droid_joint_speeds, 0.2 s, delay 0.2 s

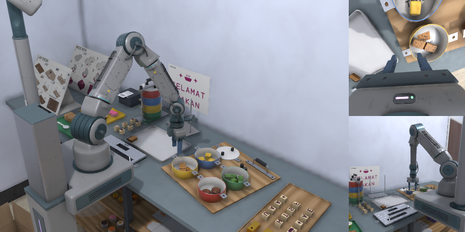R joints -13 41 -30 121 42 28 -22, 478 -85 107, 0 -1 -100, -44 -90 1, 56. Torso joints 607. Base. Camera -634 -1107 1091, 64 60 -47, 69 -73 1

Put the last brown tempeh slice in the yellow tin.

[-0.13, -0.06, 0.17, 0.04, -0.19, -0.09, -0.26, 0.49, 0.000, 0.000, 0.000, 0.00]
